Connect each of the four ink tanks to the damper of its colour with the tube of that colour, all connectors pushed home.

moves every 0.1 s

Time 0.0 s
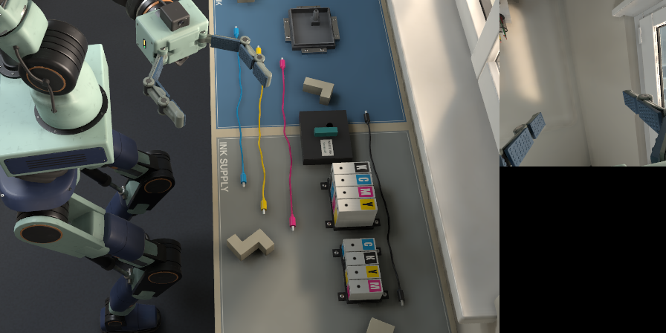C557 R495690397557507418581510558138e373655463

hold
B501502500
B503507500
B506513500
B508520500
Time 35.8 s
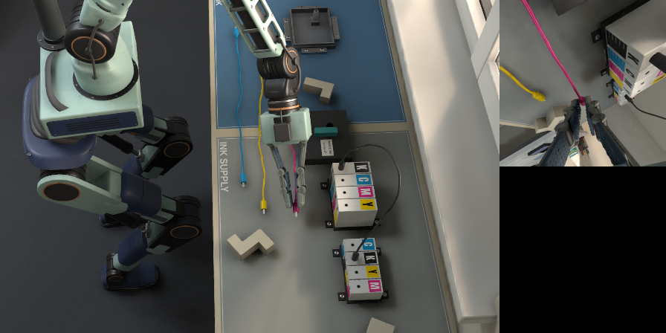C557 R526801422515569430595471492011e470683493

R496476503514508476500
R494476502516509477500
R491478500519510479500
R490479500521511482500
R492481499519510487500
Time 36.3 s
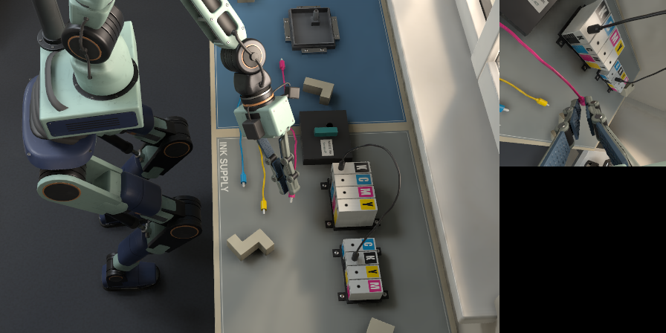C557 R522789423533580451574445460011e446672490

R495484498517509492500e472494488
R495486497516509494500e478497488
R498485497518511494500
R504486498520513494500
R513489499522515494500
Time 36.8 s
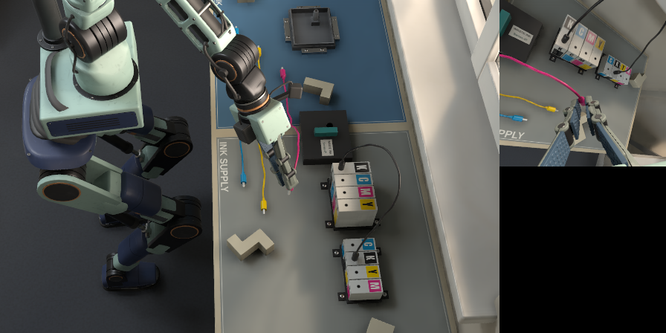C557 R522780421535589472555456429011e436670484

R521492499523517493500
R527496499522518491500
R531499500521519488500
R531501502520518486500
R530501503519516484500
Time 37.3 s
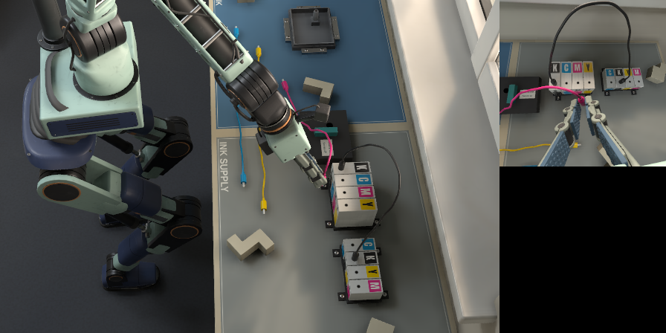C557 R537779421547588495520484403011e442674473

R527501502517513484500
R523501502514509485500
R518501502509506489500
R514501502505504493500
R509501502503502497500
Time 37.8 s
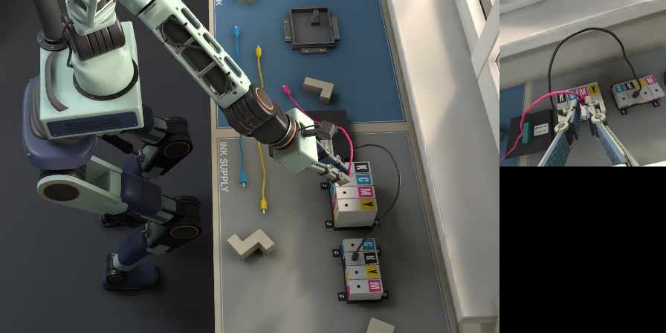C557 R548779423564577503505501400011e443678463

hold
hold
hold
hold
hold
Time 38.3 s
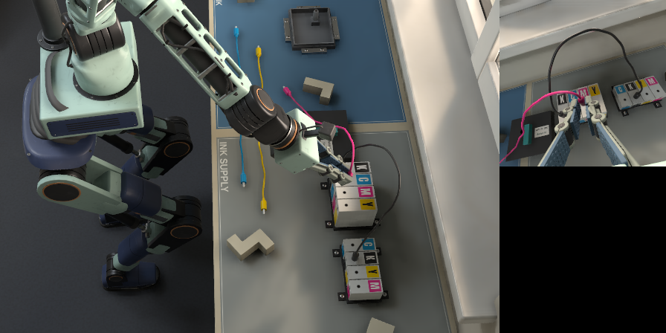C557 R548779423564577504504501400011e443678463

hold
hold
hold
hold
hold
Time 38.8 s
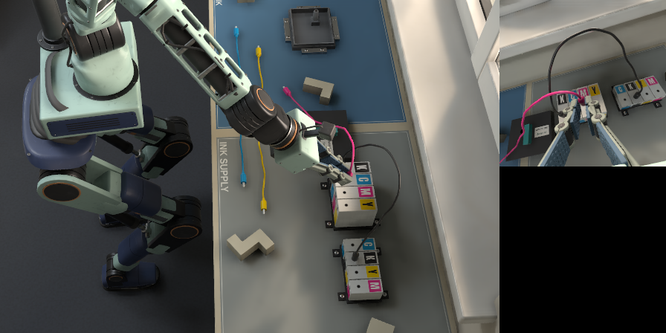C557 R548779423564577504504501400011e443678463

hold
hold
R500509500500499499500
R500519500
R500521499
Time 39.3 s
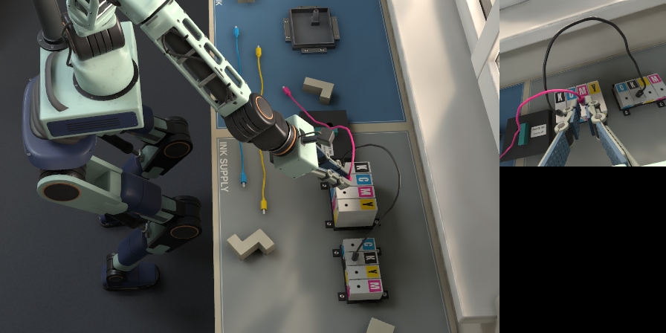C557 R548785423565576504505501400011e443679460

R500518499
R500513500
R500509500
R500507500
R500506500
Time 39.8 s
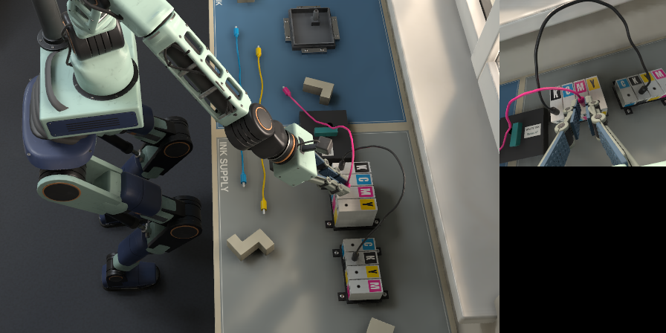C557 R548790423565576504506501400011e444682455

R499506500
hold
hold
R500507500
R500511500
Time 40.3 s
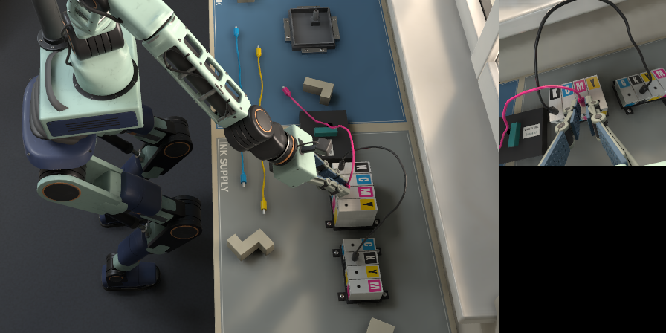C557 R548791423565575504505501400011e444682454

R499514500
R499517500
R499517500
R500514500
R501505500
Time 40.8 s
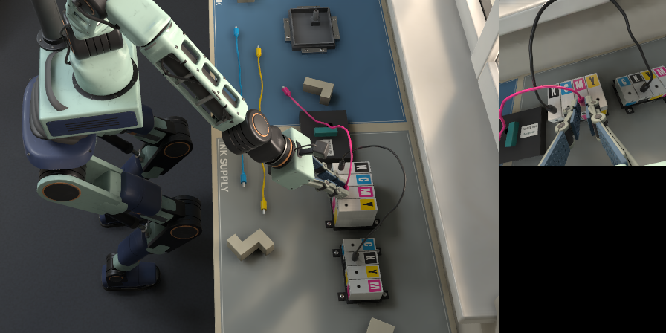C557 R548793423566575504506501400011e443684452

R501500500
R501499500
hold
hold
hold
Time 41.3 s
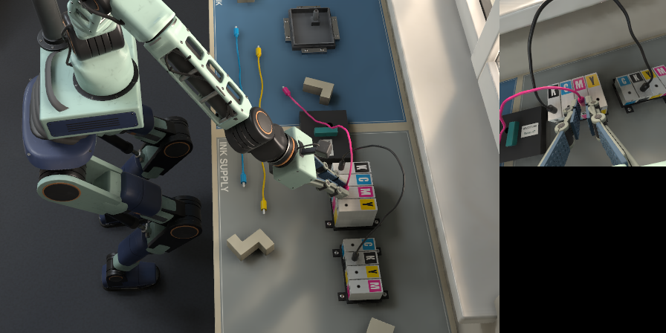C557 R548793423564576504505501400011e445683454

R500499500500500499510
R500499500500500499506
R500500500500500500500
hold
R499499500
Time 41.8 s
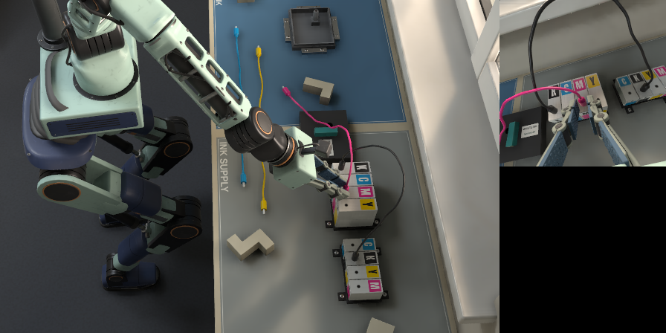C557 R548793423565576504505501400018e444683454

R494496501502500500500
R488492504505501500500
R484490509511503501500
R482490516516504503500
R483493523521505505500
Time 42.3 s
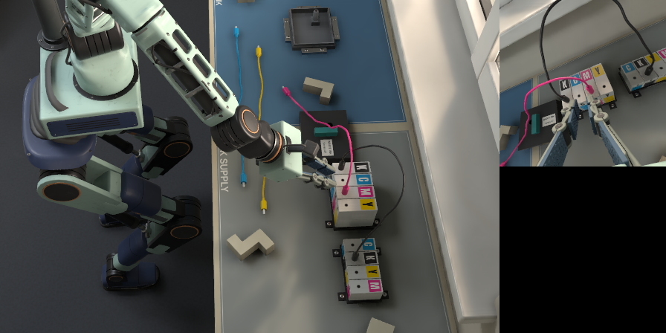C557 R540788428563576516500520402018e441680457

R485496530526505507500
R488500535528506510500
R490503538528506513503
R492504539526506516500
R494506537524506518500
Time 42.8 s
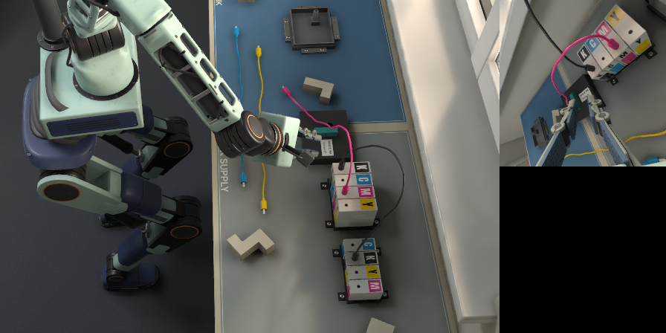C557 R534788447549574546478562425021e444681457

R495507538522505521500
R495507537520505523500
R495508537517505525500
R495509536515505526500
R496509535512505527500
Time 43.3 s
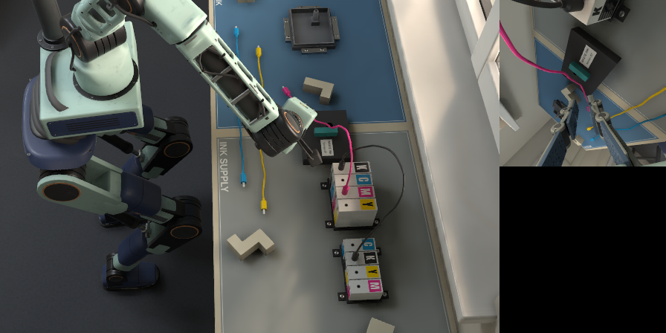C557 R531793468521572567440563451021e457687456

R497509534509504528503
R497510534506504529500
R496512534504504530500
R496513533501504529500
R497514533498504528500
